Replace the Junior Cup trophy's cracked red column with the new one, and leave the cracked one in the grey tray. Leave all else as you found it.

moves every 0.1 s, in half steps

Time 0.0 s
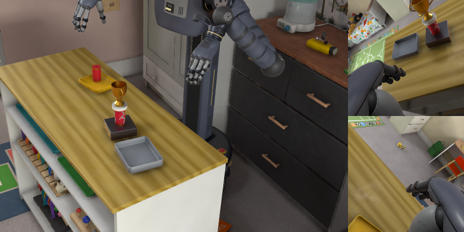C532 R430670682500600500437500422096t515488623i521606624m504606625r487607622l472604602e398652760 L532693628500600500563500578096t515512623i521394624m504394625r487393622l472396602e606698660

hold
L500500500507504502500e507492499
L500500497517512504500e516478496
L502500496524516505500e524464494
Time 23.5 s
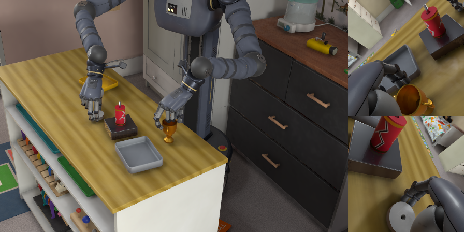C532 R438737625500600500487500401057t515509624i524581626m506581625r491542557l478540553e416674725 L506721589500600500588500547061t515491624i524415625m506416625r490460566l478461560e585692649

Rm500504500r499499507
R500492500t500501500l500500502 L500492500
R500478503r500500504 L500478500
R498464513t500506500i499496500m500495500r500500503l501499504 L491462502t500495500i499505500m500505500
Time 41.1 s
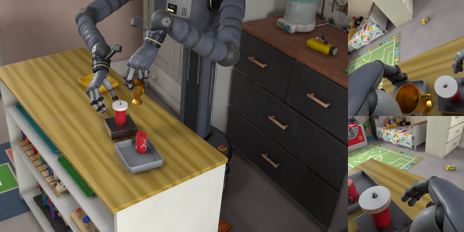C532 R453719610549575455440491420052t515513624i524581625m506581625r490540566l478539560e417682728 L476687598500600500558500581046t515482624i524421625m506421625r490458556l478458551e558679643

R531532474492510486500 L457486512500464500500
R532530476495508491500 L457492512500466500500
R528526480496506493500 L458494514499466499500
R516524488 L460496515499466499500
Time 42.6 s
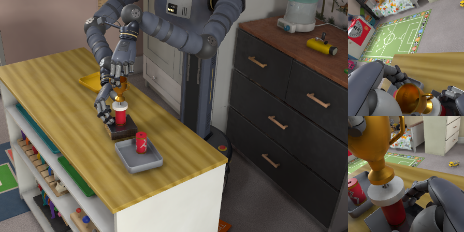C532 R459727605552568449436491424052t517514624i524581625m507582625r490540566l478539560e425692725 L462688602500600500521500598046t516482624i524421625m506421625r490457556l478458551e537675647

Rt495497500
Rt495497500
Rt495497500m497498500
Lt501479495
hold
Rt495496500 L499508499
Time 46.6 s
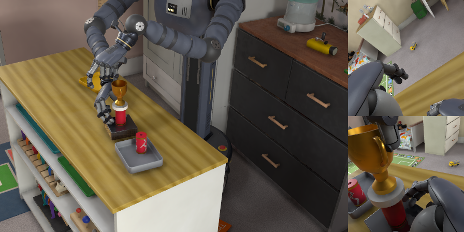C532 R459727605552568449436492424052t515513625i524581625m506581625r490540566l478539560e425691725 L450691604492599490578513561081t516499625i524403626m507404625r490459566l478461559e541678647

L570504487t502503499
L561502463t501504499
L542502439t499504499
L516502428t498504499
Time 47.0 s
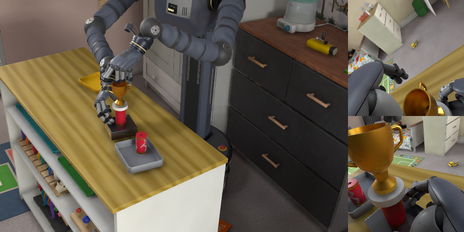C532 R459727605552568449436492424052t515513624i524581625m506581625r490540566l478539560e425692725 L462691595492599491578512561084t519502624i524403626m507404625r490459566l478461559e551680645

Rt492493499m498497500 L485502427t497504499
L459502437t496502500
L438502459t496500500
L428502487t496498501
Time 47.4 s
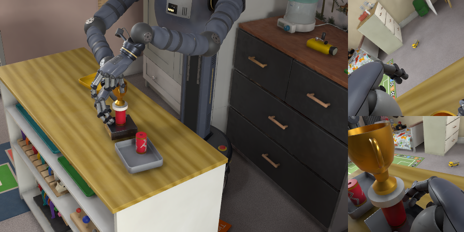C532 R459727605552568448436492424053t515513624i524581625m506581625r490540566l478539560e426692725 L452691585492599492579511561089t515508623i524403626m507404625r490459566l478461559e539672646

L431502517t498496501
L443502542t499495501
L465504559t501495501
L492504568t503496501
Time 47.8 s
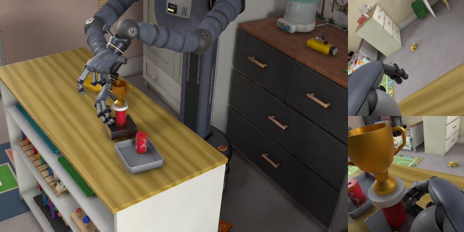C532 R459727605552568448436492424053t515513624i524581625m506581625r490540566l478539560e426692725 L443691595492599491579512561084t511503624i524403626m507404625r490459566l478461559e532671649

L523504563t504497501
L547502551e562540484
L564502528t505501500
L569504499t503503499
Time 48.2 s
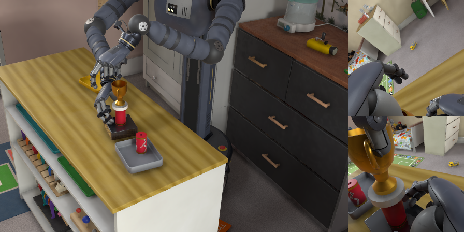C532 R459727605552568448436491424053t515513624i524581625m506581625r490540566l478539560e426692725 L453691604492599490578513561080t516498625i524403626m507404625r490459566l478461559e544679646

Rm498498501 L564502469t501504499
L549502447t500506499
L525502430t498505499
L497502426t497504499
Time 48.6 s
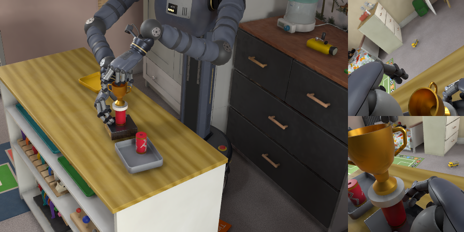C532 R459727605552568448435491424053t515513624i524581625m506581625r490540566l478539560e426692725 L462691592492599491578512561086t518504624i524403626m507404625r490459566l478461559e550679644

L466502434t496502499
L444502451
Rt492494500 L429502479t496498500
L429502506499496501500
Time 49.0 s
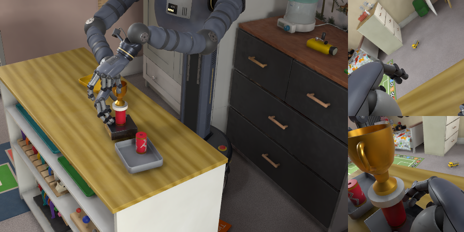C532 R459727605552568448435491424053t515513624i524581625m506580626r490540566l478539560e426692725 L450691585492599491578512561087t514506623i524403626m507404625r490459566l478461559e537670646

L441502530499488501500t498497501
L463502548501480501500t500497501
Rm499499500 L492504559503472503500t502497501
L523504558503468503500t504498501
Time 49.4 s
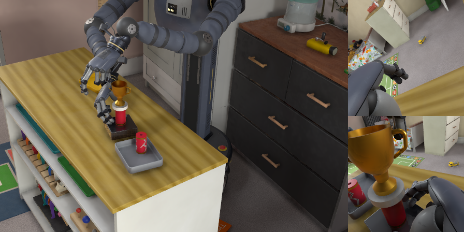C532 R459727605552568448436492424052t515513625i524581625m506580625r490540566l478539560e426692725 L445691596492599490567513573083t512502624i524403626m507404625r490459566l478461559e533673649

L552504545503468503500e551540488
L571504527504468502500t504501500
L582504498504466502500
Rt491493499 L580504472506466503500t502504500
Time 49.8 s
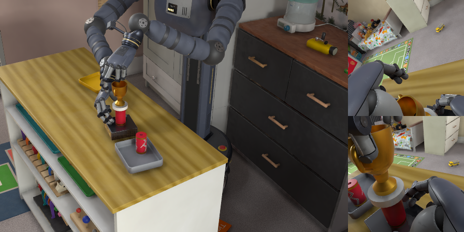C532 R459727605552568449436492424052t515513625i524581625m506581625r490540566l478539560e426692725 L460691600492599490547513587082t517500625i524403626m507404625r490459566l478461559e544681646

L567502446506468503500t499504500
L547502430504468502500t498503499
L517504421503468500500t497501499
L489504426501468501500t496500499
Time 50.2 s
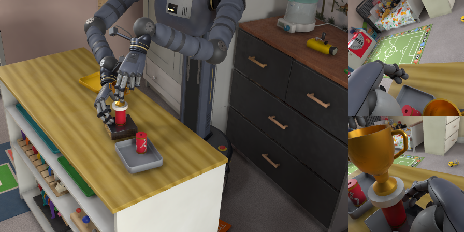C532 R459727605552568448436492424052t515513625i524581625m506581625r490540566l478539560e426692725 L467691586492599491524511596088t517506624i524403626m507404625r490459566l478461559e546679645

L464504443503468503500
Rt491493498 L452502466503468503500t497497500
L454502491501468501500t499496501
L464502508500468503500t501496501
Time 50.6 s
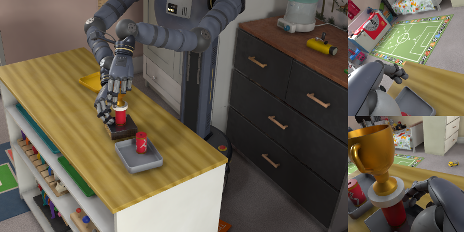C532 R459727605552568448435492424053t515512624i524581625m506581625r490540566l478539560e426692725 L459692580492599491501509600086t512505624i524403626m507404625r490459566l478461559e531669649

Rt496497500i500499500 L480504516501468504500t503496501
Rt499504501i500497500m500497500r500501499l500500499 L492498512503472503500
Rt500510500i500495499m500495499r500500497l501500497 L499478501501484501500t504499501
L494462500t504501500
